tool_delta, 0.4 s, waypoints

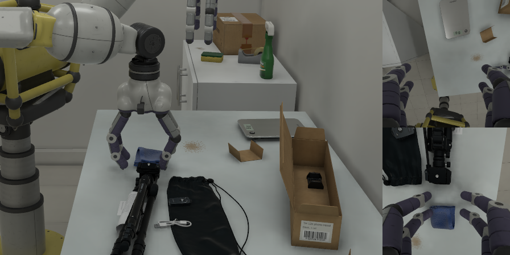R -113 684 1596, 0 100 0, -100 0 0, 83, tips 29 -54 235, 29 54 235, -29 55 235, -29 -55 234. L 48 401 2025, 0 100 0, -9 0 -100, 202, tips 29 117 235, 29 -117 235, -29 -117 235, -29 117 235. Camera 724, 1 35 94, 100 -3 0

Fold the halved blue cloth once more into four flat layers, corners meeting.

R500507499500500500501t500500500i500500500m500500500r500500500 L500500500
